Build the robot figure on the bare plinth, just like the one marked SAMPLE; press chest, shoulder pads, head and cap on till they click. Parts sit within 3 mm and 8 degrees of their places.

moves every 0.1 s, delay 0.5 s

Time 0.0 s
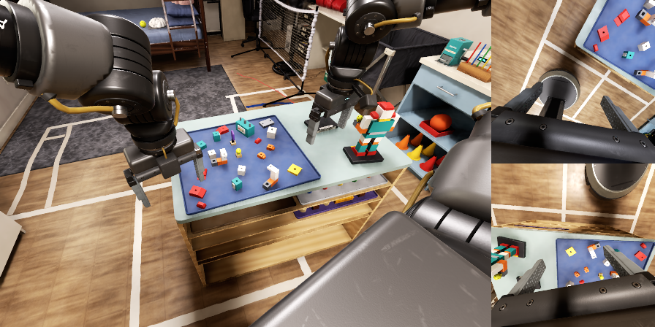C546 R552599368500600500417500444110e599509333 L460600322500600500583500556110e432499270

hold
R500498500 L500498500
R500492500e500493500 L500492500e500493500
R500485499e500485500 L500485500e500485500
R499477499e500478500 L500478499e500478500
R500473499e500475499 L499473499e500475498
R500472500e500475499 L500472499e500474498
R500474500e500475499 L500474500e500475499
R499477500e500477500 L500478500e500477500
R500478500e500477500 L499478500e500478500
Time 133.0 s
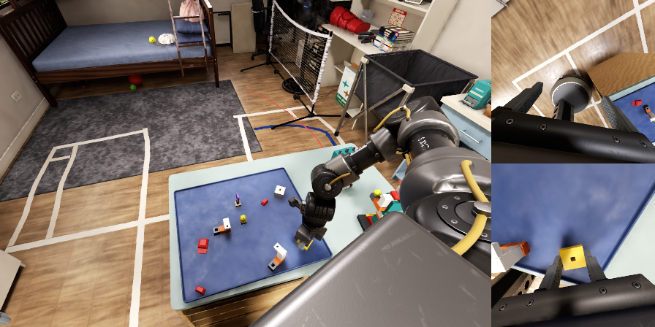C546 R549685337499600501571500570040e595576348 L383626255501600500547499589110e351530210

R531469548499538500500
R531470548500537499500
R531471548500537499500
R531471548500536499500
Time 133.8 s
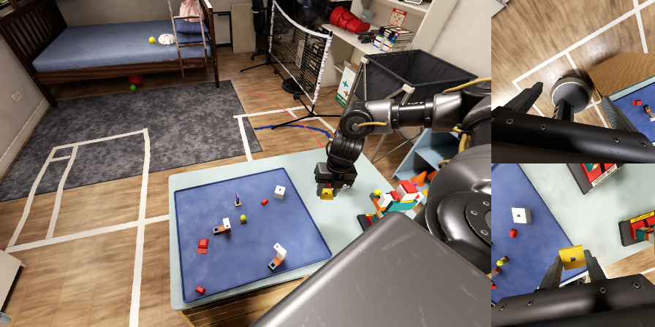C546 R569656367500600500598500482040e613560337 L383626255501600500547499589110e351530210

R529476547500534499500e476487519
R527484545500532499500e470489523
R521497536501527499500e473495520
R514510523501520499500e478502514
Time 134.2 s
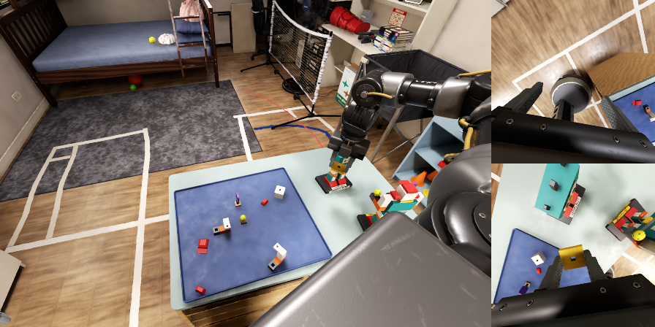C546 R581644386500600500577500436040e612557338 L383626255501600500547499588110e351530210

R508514510501511498500
hold
R500501501501501500500
R500499500
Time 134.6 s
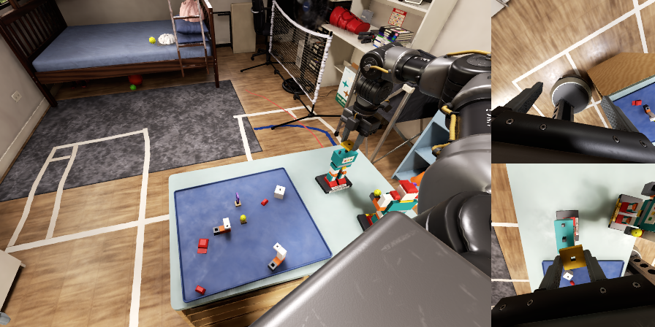C546 R592638403499600499541500409040e602553346 L383626255501600500547499589110e351530210

R500500500500500500500
R500502500
R500506500
R500509499
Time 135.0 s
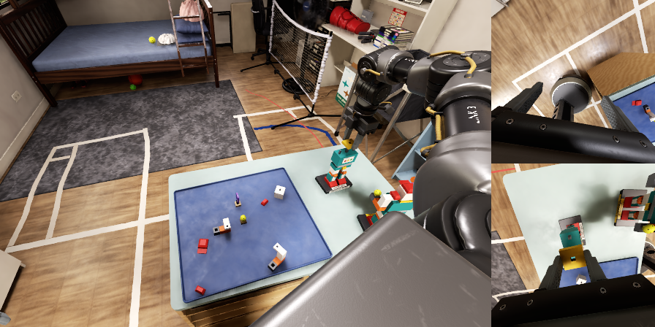C546 R594641406500600500531500405040e599554348 L383626255501600500547499589110e351530210

R500510499
R500508500
R500507500
R500506500
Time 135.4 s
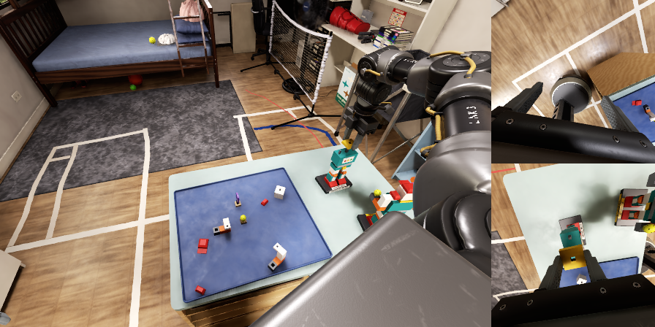C546 R594642406500600500531500405040e599554348 L383626255501600500547499589110e351530210

hold
R500501500
hold
hold
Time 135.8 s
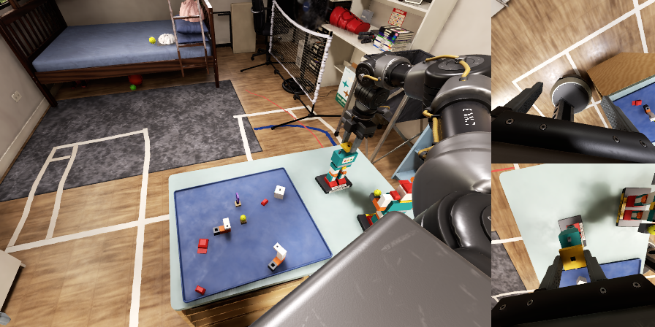C546 R594646406500600500531500405040e598556348 L383626255501600500547499589110e351530210

R500504500
R500509500
R500510500
R500507500
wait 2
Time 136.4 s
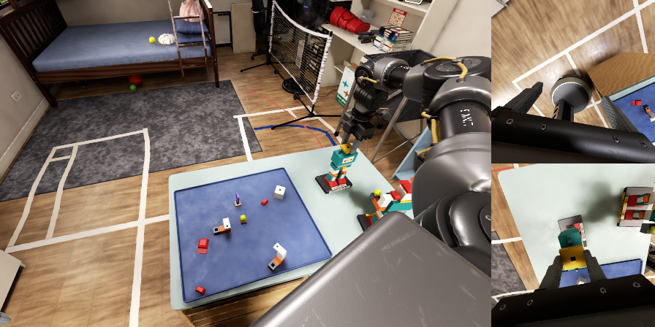C546 R594647406500600500531500405040e598557349 L383626255501600500547499589110e351530210

hold
R500500500500500500510
R500500500500500500507
hold
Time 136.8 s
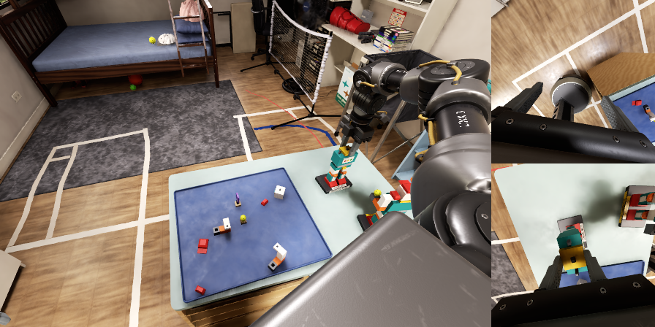C546 R594650406500600500531500405040e597558349 L383626255501600500547499589110e351530210

hold
R500494499
R499483499500502500500
R494472493500506500500
R486466482500511500500
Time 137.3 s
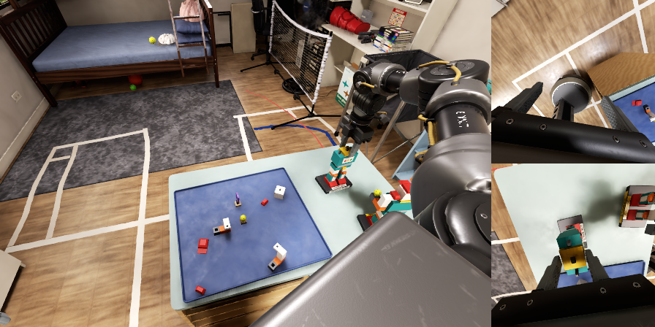C546 R594650406500600500531500405047e597558349 L383626255501600500547499589110e351530210

R476475469500515500500
R468494459500517500500
R463512453499517500487
R461521452499517500500
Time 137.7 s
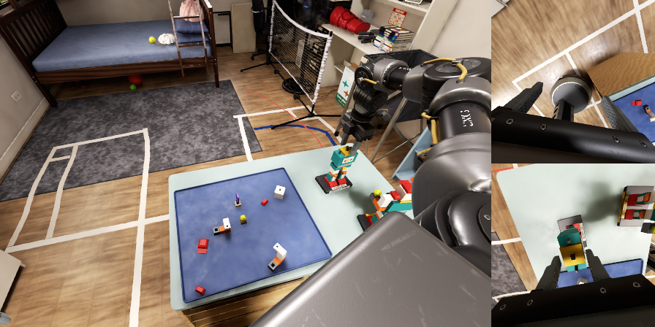C546 R593644405500600500528500404047e600556347 L383626255501600500547499589110e351530209

R461524452499517501500e508505493
R461524451499518501500e503504498
R462524451499517501500e497505503
R461524450499517501500e491506508
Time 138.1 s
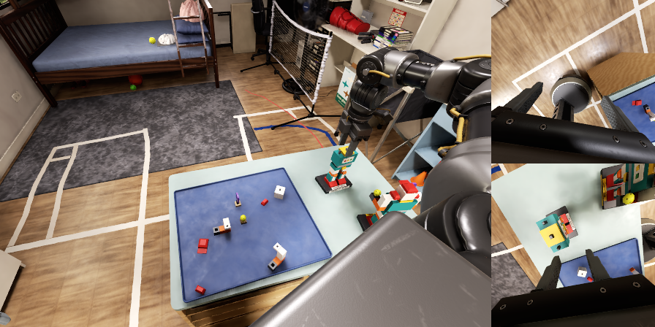C546 R579641388501600501504501400038e610555340 L383626255501600500547499589110e351530210

R462523451499517501500e486507511
R462524451499518501500
R461524452499518501500
R461523452499517500500
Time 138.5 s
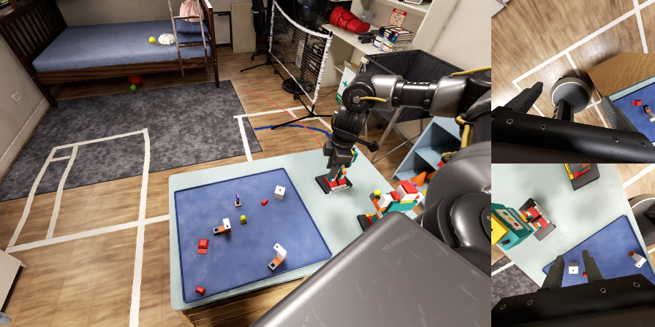C546 R566649371501600501483501402034e611557339 L383626255501600500547499589110e351530210

R461523451500517500500
R462523452500517500500
R465523455500516501500e449523520
R468522459499515501500
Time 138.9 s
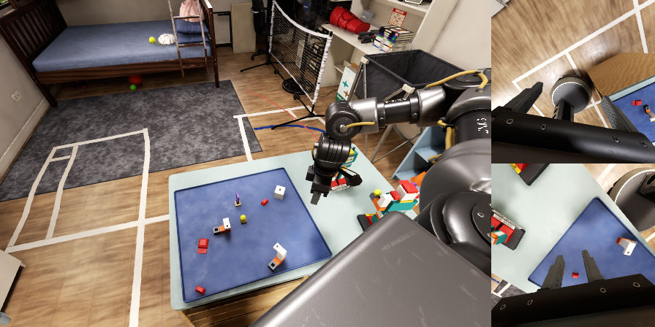C546 R549660350500600500456500410034e603561345 L383626255501600500547499589110e351530210

R474521467499513501500
R482519476499510500500
R490514486500506500500
hold
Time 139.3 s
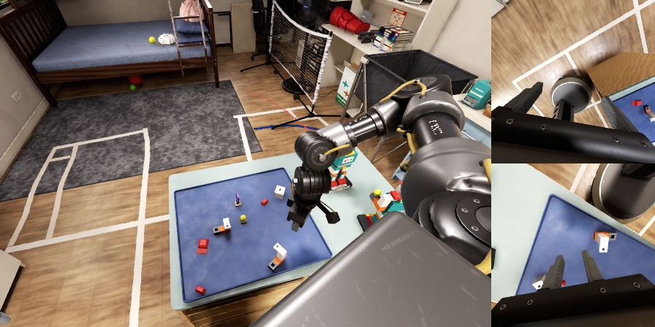C546 R534669331500600501437501422034e585570354 L383626255501600500547499589110e351530210

R499501499
hold
R500500500
hold
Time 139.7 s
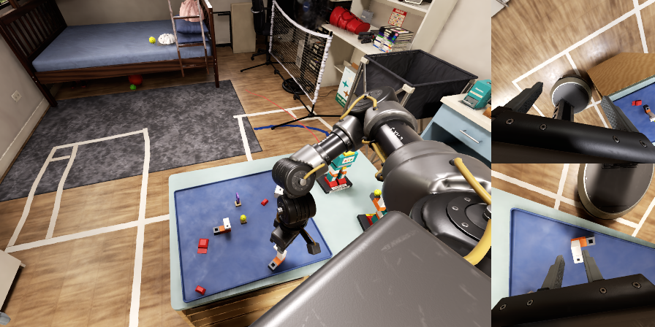C546 R528676323500600500428500430034e571578357 L383626255501600500547499588110e351530210

hold
R500508500500501500500
R500516500
R500521499
R500519499
R500514500
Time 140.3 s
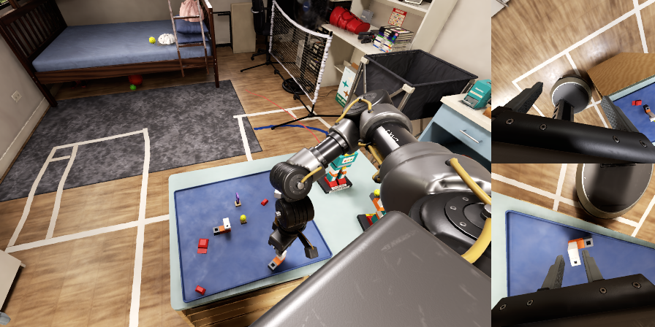C546 R527676323500600500428500430034e570579357 L383626255501600500547499589110e351530210

R500509500500500501466
hold
hold
R500500500
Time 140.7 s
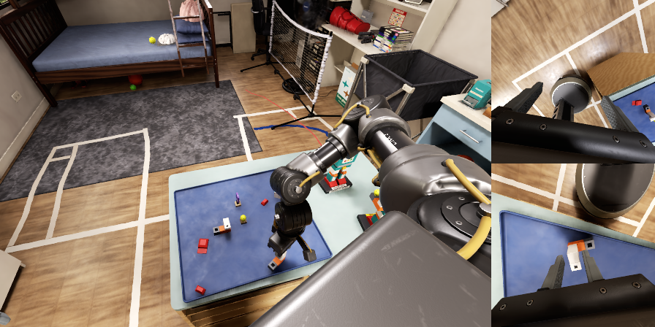C546 R527683322500600500428500431034e570584355 L383626255501600500547499589110e351530209

R500498500
R501488501
R503476504500498500500
R514467516500494500500
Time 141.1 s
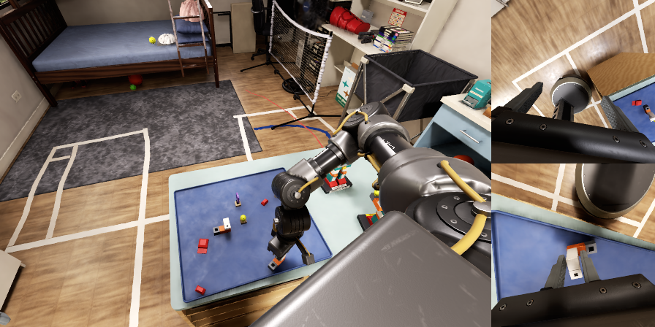C546 R527686322500600500428499431020e571585355 L383626255501600500547499589110e351530210

R526464528500490499500e539463497
R535464538500488499500e551461489
R538465541500488500500e555462482
R540466542500488500500
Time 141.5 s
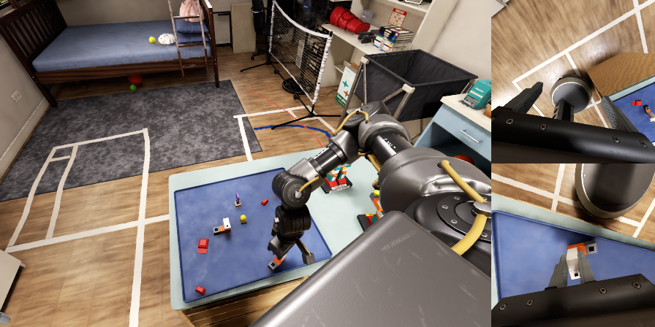C546 R527683323499600500428499431019e572582355 L383626255501600500547499589110e351530209

R540466543500487500500
R539467542500487499500
R539466543501487499500
R539466543501487500500
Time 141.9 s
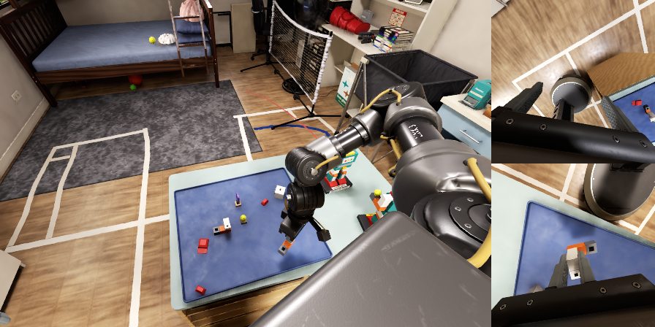C546 R538668334500600500438500422019e591567351 L383626255501600500547499588110e351530210

R540466544500486500500
R540467543500487499500
R538468542500487499500
R532472537501489499500
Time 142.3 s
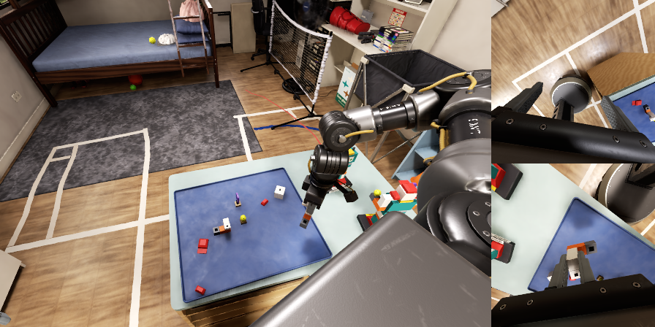C546 R554655352500600499453499412019e609559341 L383626255501600500547499589110e351530210

R526477530501491499500e499488501 Le500501500
R523480526501492499500e496483503 Le500502500
R528475531501490499500e492477505
R534470538500489499500e489475508
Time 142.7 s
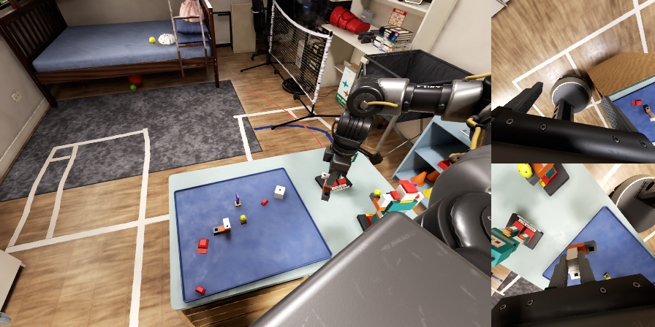C546 R570641369499600499470499405019e616556334 L383626255501600500547499589110e351530210

R538467542500488499500e482472513
R540465545500487499500e474470517
R536472542501488499500e468475521
R532484538501489499500
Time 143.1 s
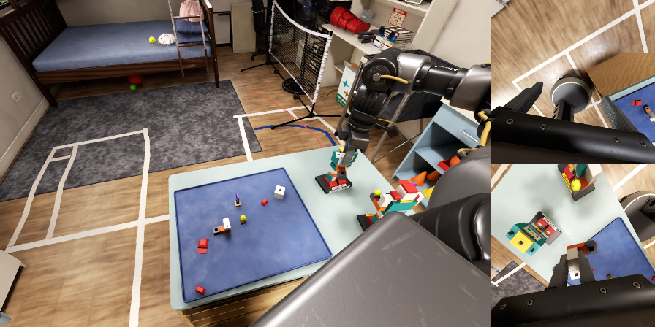C546 R581631381499600500483499401019e616550334 L383626255500600500547499589110e351530209

R529494533501490499500
R522516527501490499500
R514542519501488499500e473532520
R508559510500487499500e487542514
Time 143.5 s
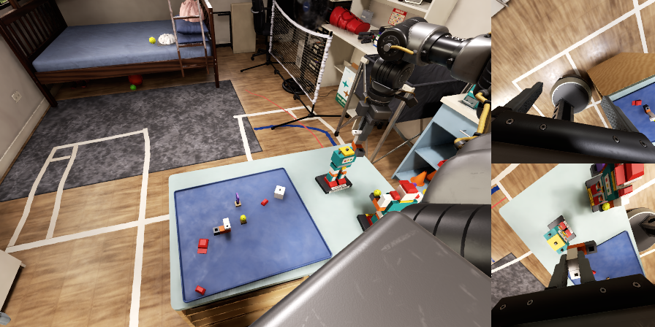C546 R596619397499600499500499400019e606539341 L383626255501600500547499589110e351530209

R503560504500488500500e494541507
R500549501501491500500e498533503 Le501497501
R499537499501493500500e499525501
R499523499e499515501
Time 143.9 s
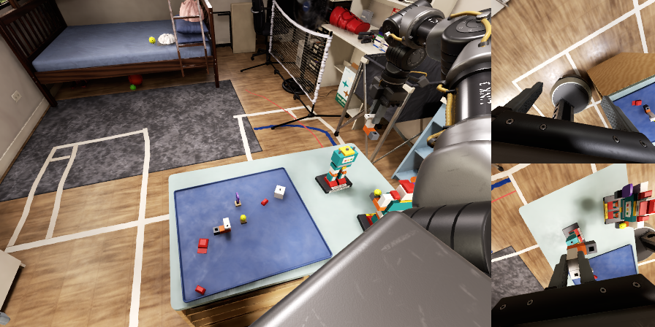C546 R607620409499600499514500401019e592543351 L383625255501600501547499589110e351530210

R499511499500498500500e499507499
Re500501500
hold
hold
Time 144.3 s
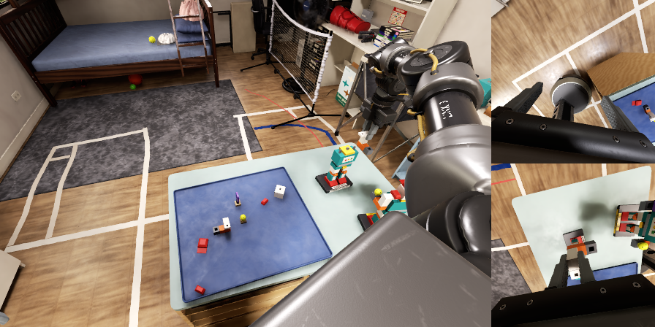C546 R608641411500600500529500404019e590557353 L383625255500600500547499589110e351529209

R497503499
R495506499
R495508499
R496507499
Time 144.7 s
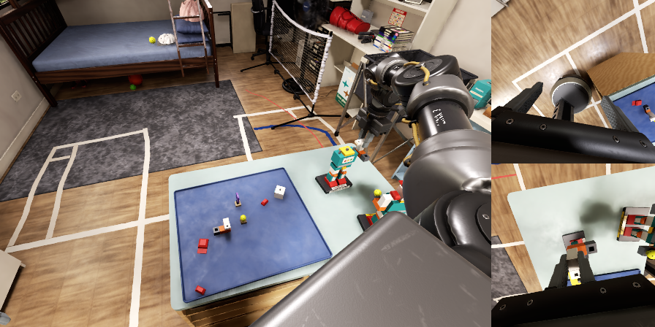C546 R608645411500600500531500405019e590559353 L383626255501600500547499588110e351530210

R498506499
R500505499
R500505499
R500505500
R500504500
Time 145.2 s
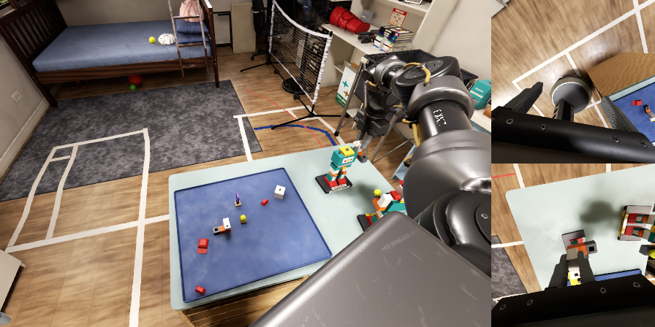C546 R607648410500600500531500405019e590560353 L383626255501600500547499589110e351530210

hold
hold
hold
R500503500
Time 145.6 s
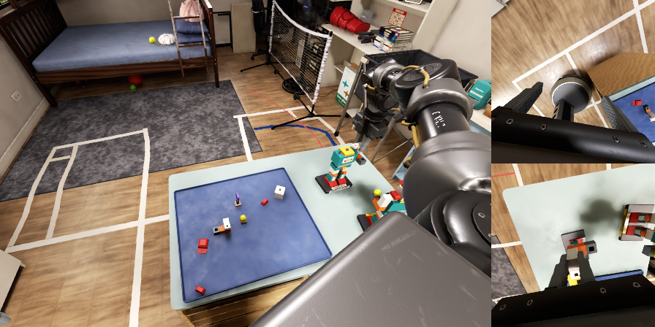C546 R606650410500600500531500405019e590561353 L383626255501600500547499589110e351530210

R500507500
R500508500
R500506500
R500503500
hold
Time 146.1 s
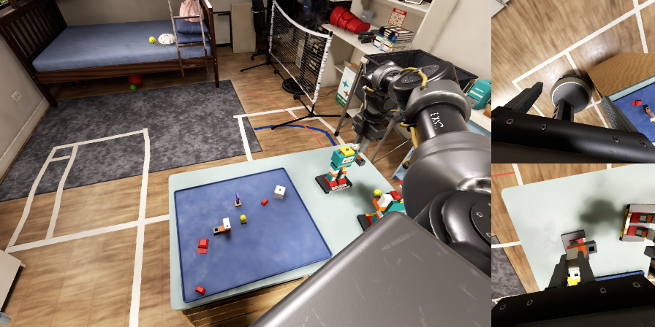C546 R606651410500600500531500405019e590562353 L383626255501600500547499589110e351530210

hold
R500500500500500500510
R500500500500500500507
hold
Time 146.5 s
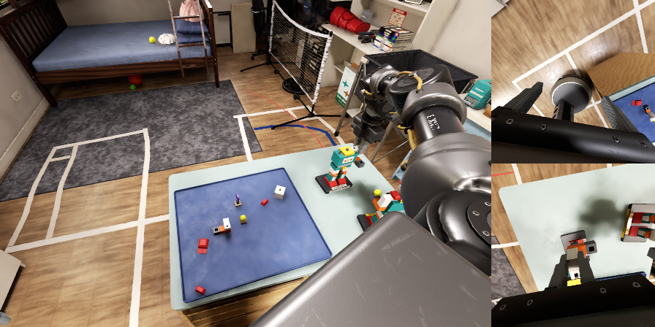C546 R606654410500600500531500405019e589564353 L383626255501600500547499589110e351530210

hold
R500493499
R500482499
R494467497500496500500
R485455493499490501500
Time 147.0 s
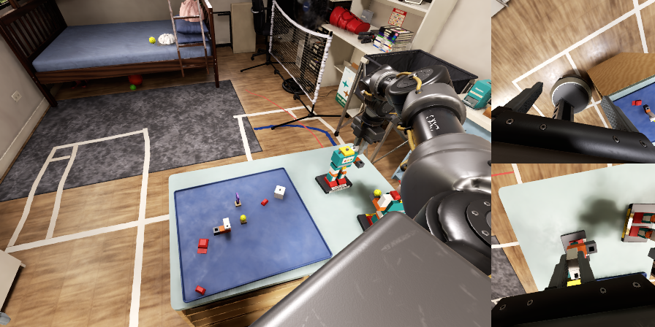C546 R606654410500600500531500405026e589564353 L383626255501600500547499589110e351530210

R471461486499484502500
R455481478498482503500
R443502473498481503508
R439514472498480502500
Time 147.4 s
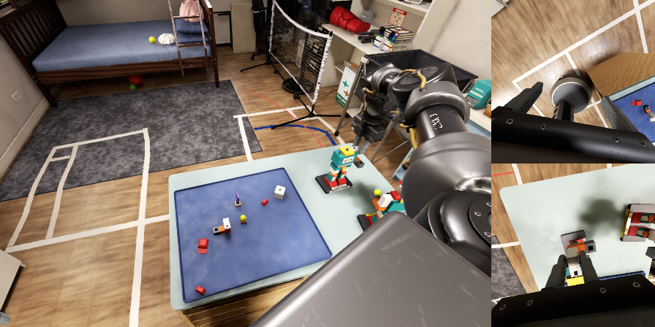C546 R606650410500600500532500405026e592559352 L383626255501600500547499589110e351530209

R440518471498480502500
R440519471498481503500e493501504
R439519470497481503500
R439520470497480503500
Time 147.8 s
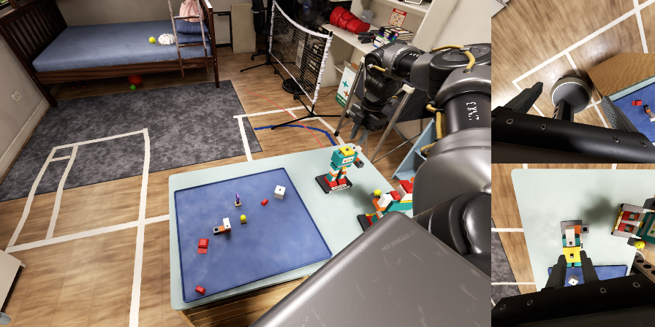C546 R593638404497600498551500414026e601551347 L383626255501600500547499589110e351530210

R439521470497480502500
R440520471497481502500
R440519471497481502500e465507517
R440519471497481502500e459505518
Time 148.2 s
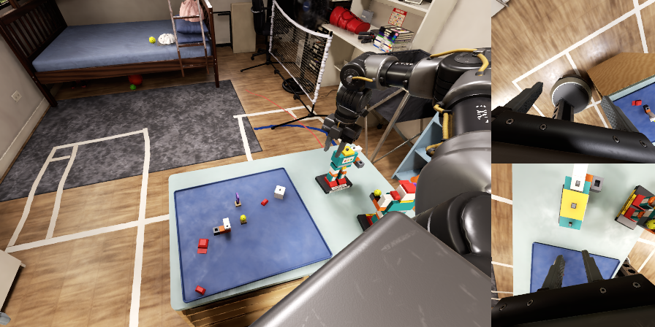C546 R566646391496600495575500434034e599552348 L383626255501600500547499588110e351530210

R442519471497481501500
R441519471497481501500
R441519471497480502500
R442519471497480501500
